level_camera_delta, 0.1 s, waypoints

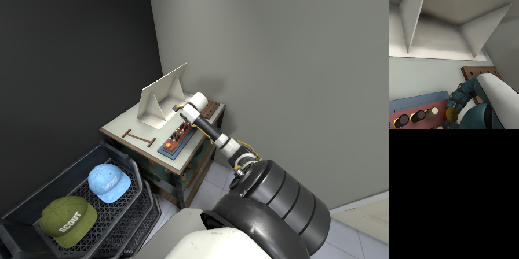R -25 536 594, 0 100 0, -29 0 96, 16, tips 15 32 124, 24 63 125, 6 62 125, -10 42 56, -22 42 51. Base. Head -46 45. Camera 603, 1 72 69, 100 -1 0

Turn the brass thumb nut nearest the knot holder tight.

R500500500500500500486t503520493i498490497m500490496r500500501l500500500 B500500500 E505500
